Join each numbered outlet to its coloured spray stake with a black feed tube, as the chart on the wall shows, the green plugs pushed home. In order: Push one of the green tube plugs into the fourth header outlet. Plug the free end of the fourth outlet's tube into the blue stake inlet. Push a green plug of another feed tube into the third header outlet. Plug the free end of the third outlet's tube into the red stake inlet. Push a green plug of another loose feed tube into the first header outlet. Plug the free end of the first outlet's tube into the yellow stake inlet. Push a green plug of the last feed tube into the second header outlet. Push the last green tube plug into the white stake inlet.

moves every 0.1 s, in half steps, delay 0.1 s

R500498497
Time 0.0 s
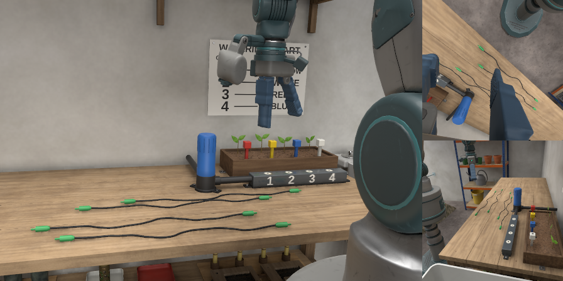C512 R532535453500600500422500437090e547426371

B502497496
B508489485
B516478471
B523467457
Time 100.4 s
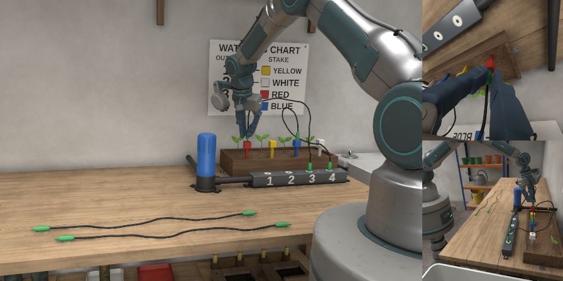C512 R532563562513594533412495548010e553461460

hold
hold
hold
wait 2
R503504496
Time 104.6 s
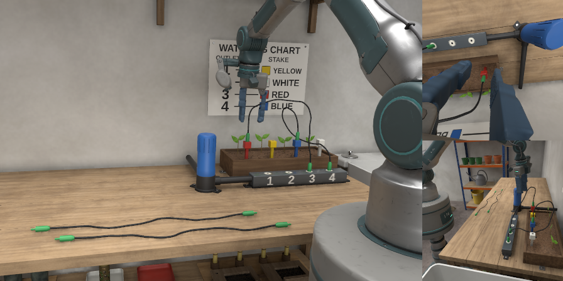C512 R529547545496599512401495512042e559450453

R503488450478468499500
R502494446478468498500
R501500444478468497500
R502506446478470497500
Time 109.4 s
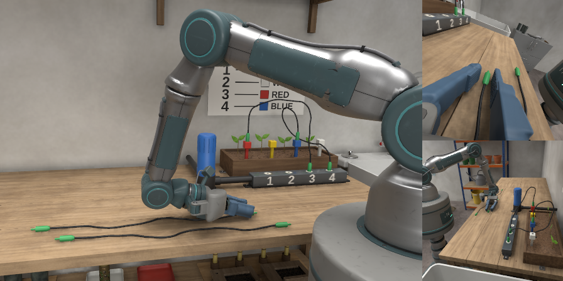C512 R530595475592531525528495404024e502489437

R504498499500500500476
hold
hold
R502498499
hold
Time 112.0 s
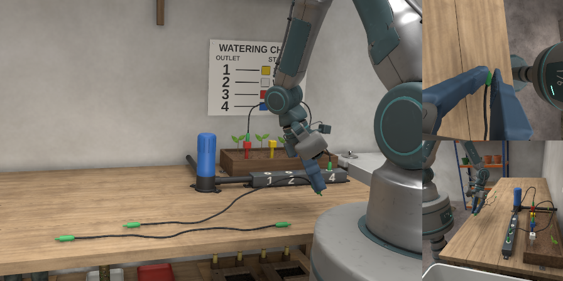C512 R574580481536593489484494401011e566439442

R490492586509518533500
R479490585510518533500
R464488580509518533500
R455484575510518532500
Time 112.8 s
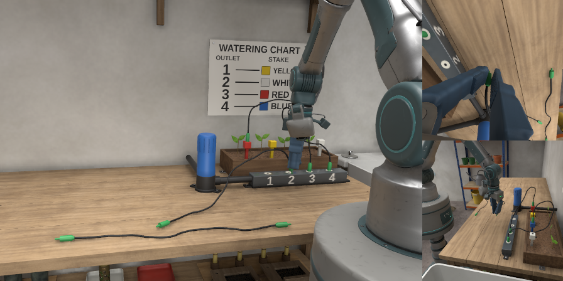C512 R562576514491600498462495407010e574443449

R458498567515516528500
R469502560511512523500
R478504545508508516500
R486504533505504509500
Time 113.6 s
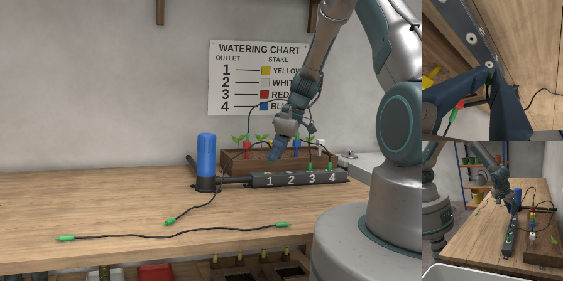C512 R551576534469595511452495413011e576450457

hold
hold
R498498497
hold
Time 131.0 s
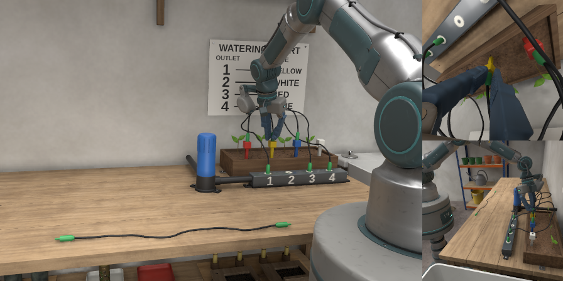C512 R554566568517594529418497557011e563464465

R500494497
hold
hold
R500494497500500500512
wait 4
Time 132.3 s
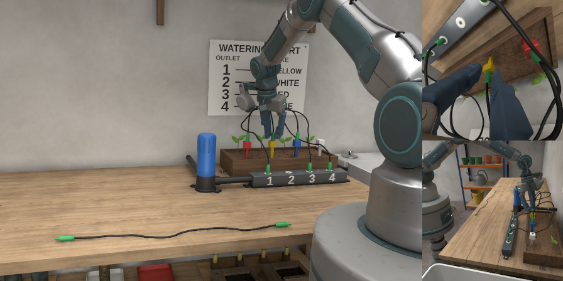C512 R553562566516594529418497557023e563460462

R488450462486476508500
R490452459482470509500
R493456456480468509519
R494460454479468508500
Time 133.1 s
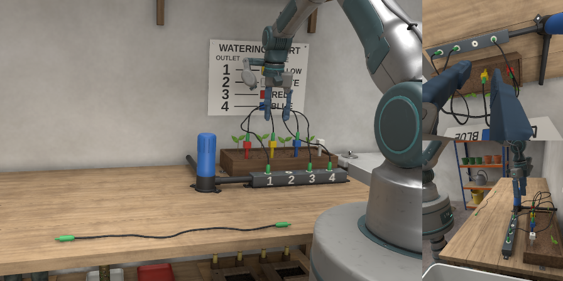C512 R550545548498600508402497520042e568449454

R499490437476466502500
R499498436476468501500
R499504436478468499500
R499510436478468498500
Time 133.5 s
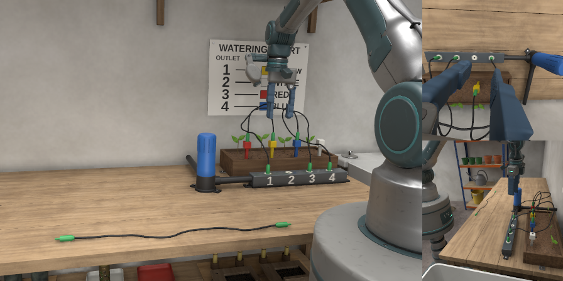C512 R550544535497600492400497496042e568447452

R501514438478468498500
R500516441478468497500
R502518441479468494500
R501520442479468492500
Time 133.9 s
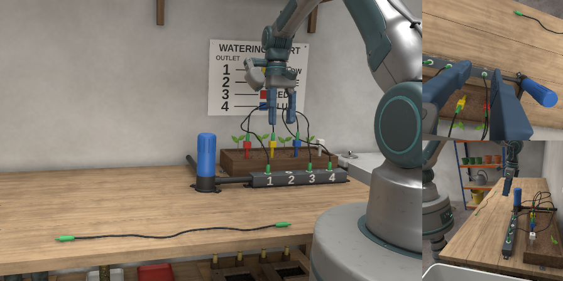C512 R550547522503597476404496473042e566447452

R500520441480468491500
R501520442480468492500
R502520444480468491500
R504520443482468488500
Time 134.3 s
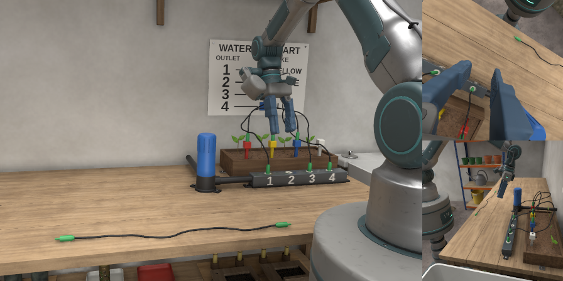C512 R550552510516592465413496451042e562448452

R503518443482468487500
R503518445482468487500
R503518446483468486500
R502518445484468485500
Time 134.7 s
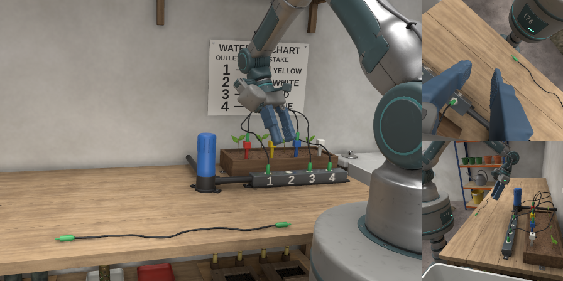C512 R550556499533585459427496432042e555449451

R503518445488468484500
R503518448489468483500
R504518448487468482500
R504518447488468482500
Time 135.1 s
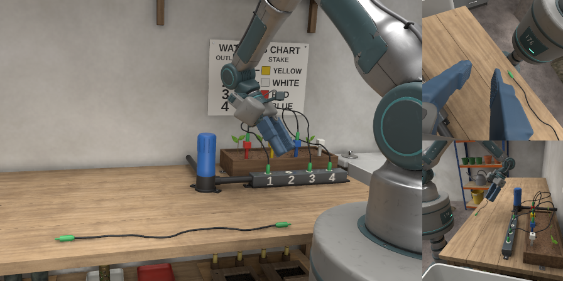C512 R551560489550577461443496418042e550449449

R503518448490468483500
R504518447491468482500
R503518449492468480500
R503518451493468479500
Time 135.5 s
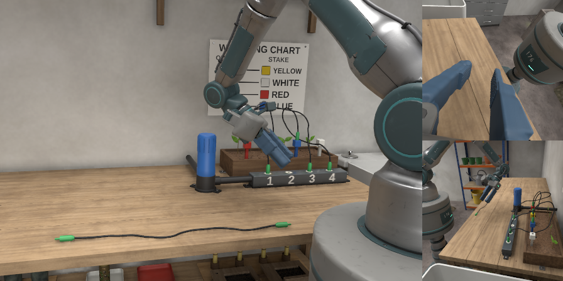C512 R552565477571565472466496406042e538451444

R502520452495470481500
R501522453496470480500
R500526456496468480500
R496530458497468480500
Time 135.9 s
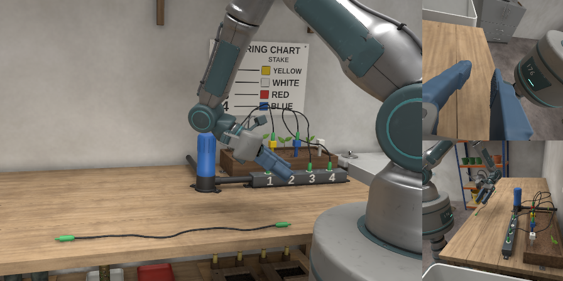C512 R552569468583554485485496401042e530454440

R493534464499468480500
R492540469500468480500
R491540475502472482500
R491536484503474484500
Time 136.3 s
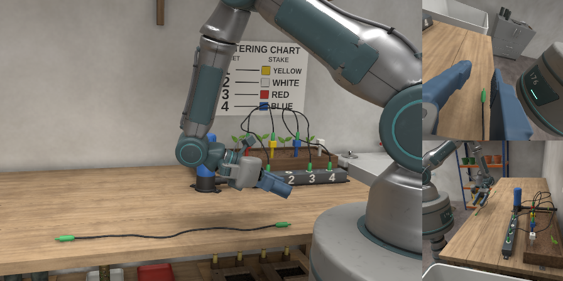C512 R550578460592538509512495401042e513466434

R493532492503480488500
R492528495502490494500
R494520498498496499500
R499510499
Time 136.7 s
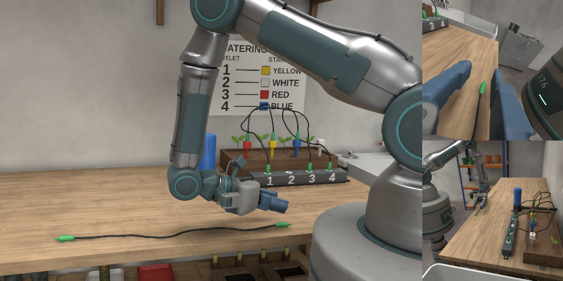C512 R547585459593530521523495403042e506474432

hold
hold
hold
hold
hold
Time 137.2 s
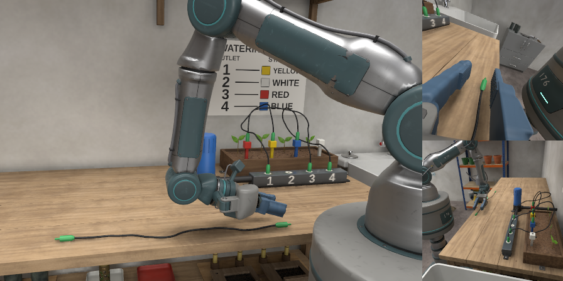C512 R547586459593531521523495403042e506474432

R504498499
hold
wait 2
R511512501502500499481
R515526503
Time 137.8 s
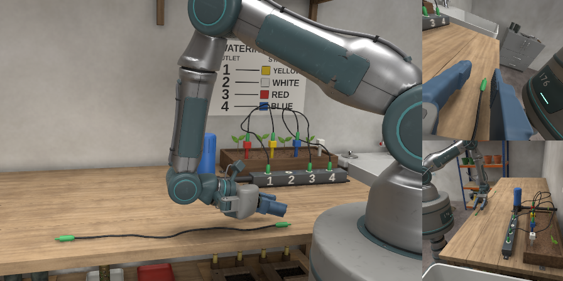C512 R547586459593531521523495403042e505476433

R513532503
R506530501
R502524499
R503516498
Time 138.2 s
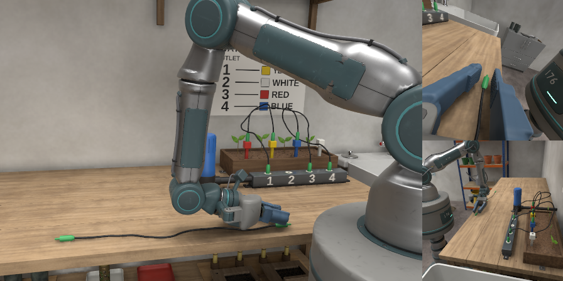C512 R549593459593530521523495403023e504482435

R503506498
R502502499
R502500499501500502477
hold
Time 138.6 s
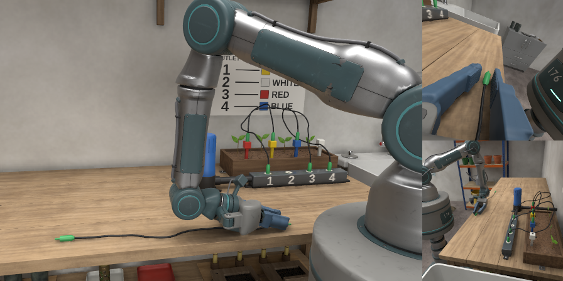C512 R549595459593530521523495403023e503483435

hold
hold
hold
hold
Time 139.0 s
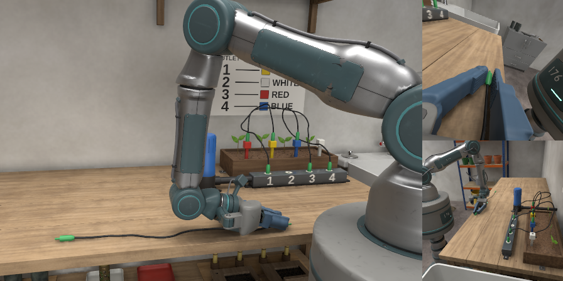C512 R549595459593530521523496403011e503483435

hold
hold
R503482497499500504500
R504462499497504508500
R513448501496510516500
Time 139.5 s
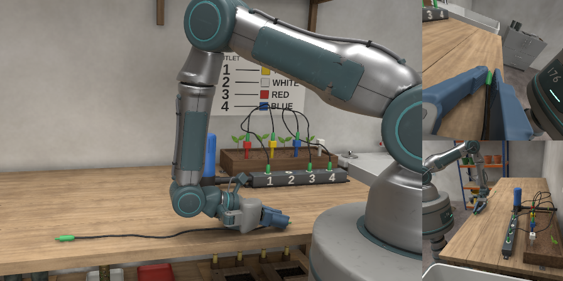C512 R549591459592533520523495403011e506478435

R524448505495514524500
R538452509495516531500
R551460512495518533500
R560470516496518532500
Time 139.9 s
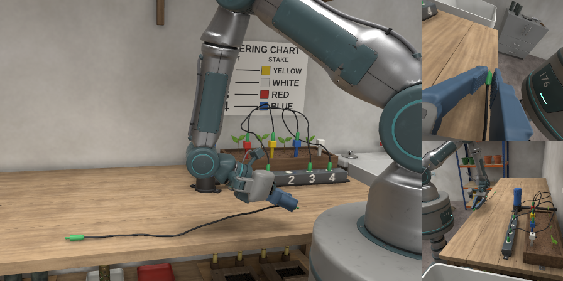C512 R555583461586550510514495401011e517463436

R561480521499518533500
R560486529500518533500
R554486537500516532500
R544488550501516534500
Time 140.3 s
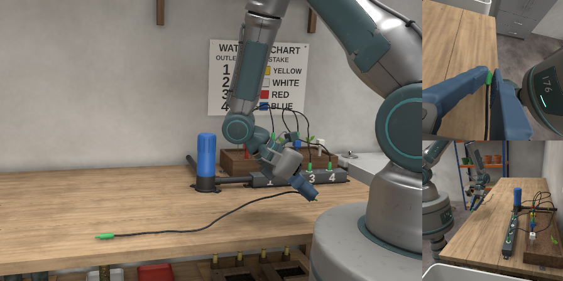C512 R569579467570571497500496400011e543445440

R533488556502518534500
R521490562502518532500
R512492566503516532500
R506492570506516534500
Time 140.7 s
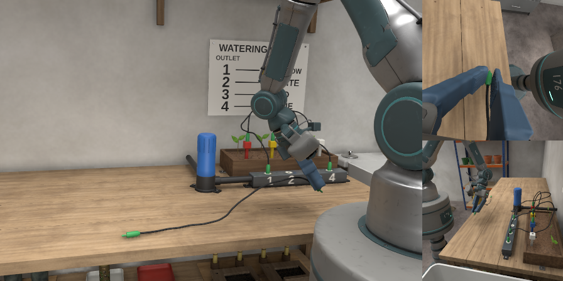C512 R574577480549586490488495401011e559440442

R502490570507518534500
R501490570508518533500
R499492571509518533500
R499492569510518533500
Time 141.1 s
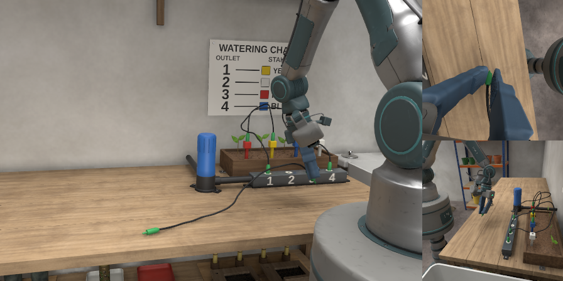C512 R574576496526596489476496403011e569440445

R498492570512516532500
R499492571513516532500
R497492572512518532500
R495492571513518532500
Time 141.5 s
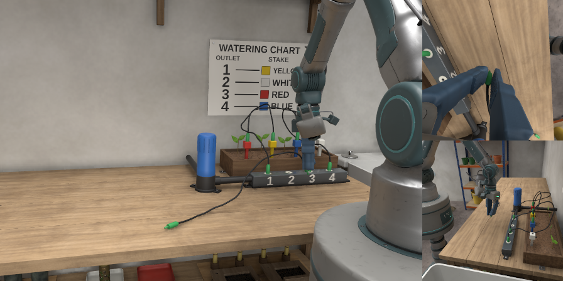C512 R573575510505600494466496406011e575441447

R493494571515518533500
R489496572516518532500
R489500571516516530500
R486502563515514526500
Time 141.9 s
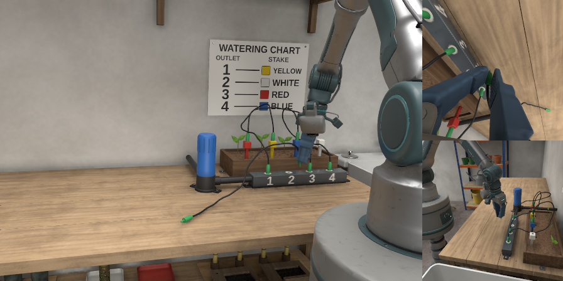C512 R572574528479598507453496412011e583447454

R484504551514514522500
R486504540511510515500
R488504531505504509500
R492500514502502503500
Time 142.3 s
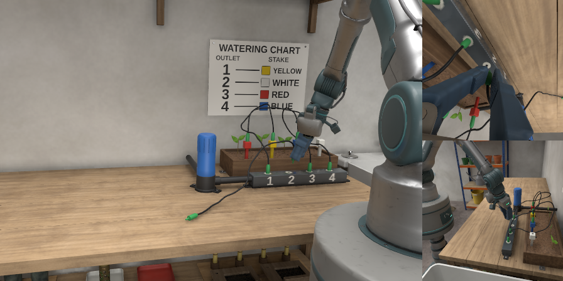C512 R570575537470594515448497415011e586450457

R497500502
R498496497
hold
hold
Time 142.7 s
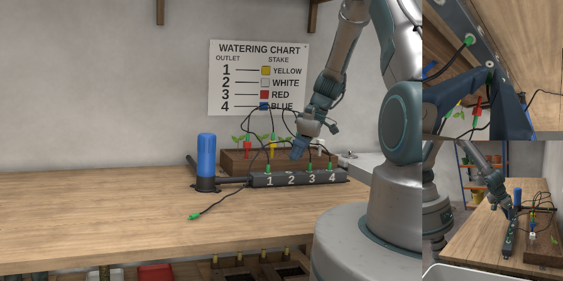C512 R569576538469594516447497415011e586452458

hold
R498498497
R495498496
hold
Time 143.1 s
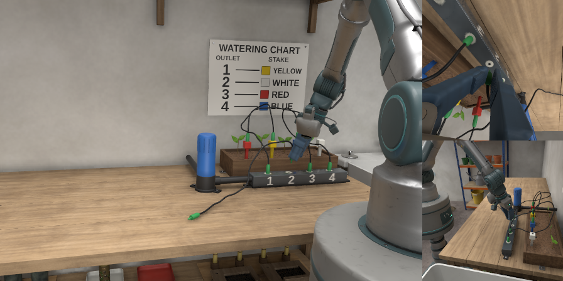C512 R569576538469594515447496415011e585452458

hold
hold
hold
hold
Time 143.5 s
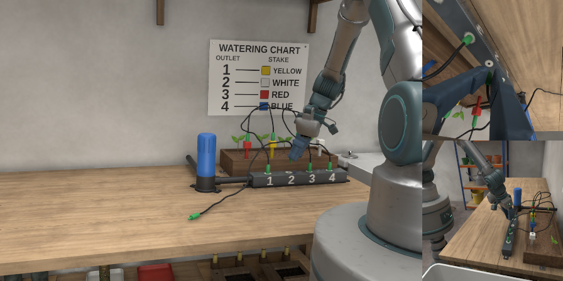C512 R569576538469594515447497415011e585452458

hold
hold
hold
R503520501
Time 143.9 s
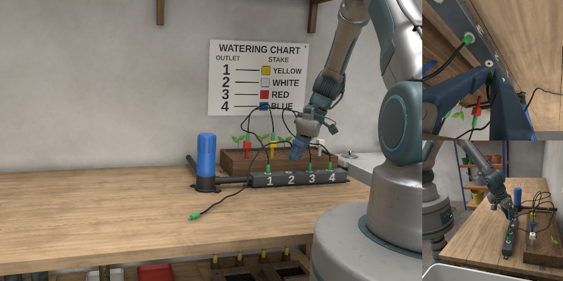C512 R568576538469594515447497415011e585452458

R507542503
R502540506
R493520504
R490506499
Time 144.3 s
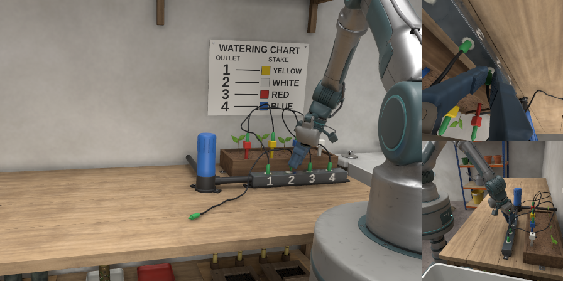C512 R569583540469594515447496415011e586456462

R492504498
R496506498
R499508498
R499506498
